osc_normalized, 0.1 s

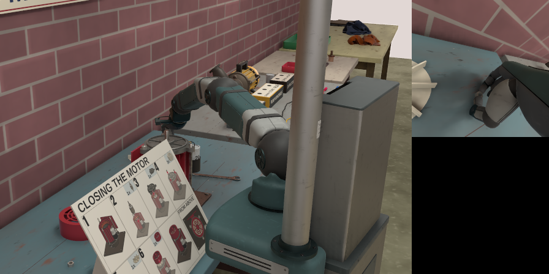R 715 -439 -4, 2 3 -100, 79 -61 0, 2, tips 18 34 106, 18 58 108, 6 43 70. Base. Camera -416 1032 720, 52 -79 -34, -83 -56 2

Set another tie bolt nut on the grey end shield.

[0.001, 0.001, 0.009, 0.000, 0.000, 0.000, 1.00, 0.000, 0.000, 0.000, 0.000, 0.000, 0.000, 0.000, 0.000, -0.011, 0.000, 0.000, 0.000]
